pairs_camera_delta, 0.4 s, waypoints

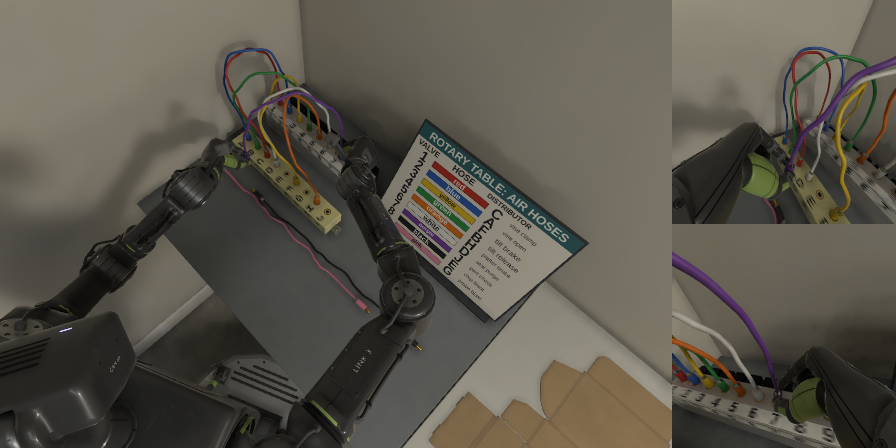R 19 -193 1088, -46 -17 87, 74 -62 27, 4, tips 15 32 125, 15 60 126, 6 43 74, -10 40 65, -22 39 59. L -223 -162 1032, 57 -2 82, 53 78 -34, 2, tips 15 -34 124, 16 -57 126, 6 -45 63, -10 -44 56, -22 -42 50. Base. Camera 1034, 1 -42 -91

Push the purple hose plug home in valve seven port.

R: position x=-1 y=-1 z=+0 grip=-4 thumb thumb_x=+0 thumb_y=+7 thumb_z=-2 index index_x=+1 index_y=-8 index_z=-2 middle middle_x=+0 middle_y=+1 middle_z=+1 ring ring_x=+0 ring_y=+0 ring_z=+1 little little_x=+0 little_y=+0 little_z=+1 | L: position x=+0 y=+0 z=+0 grip=-2 thumb thumb_x=+3 thumb_y=-18 thumb_z=-6 index index_x=+3 index_y=+19 index_z=-8 middle middle_x=+0 middle_y=+0 middle_z=+0 ring ring_x=+0 ring_y=+0 ring_z=+0 little little_x=+0 little_y=+0 little_z=-1 | base forward=+0 left=+0 turn_left=+0.0
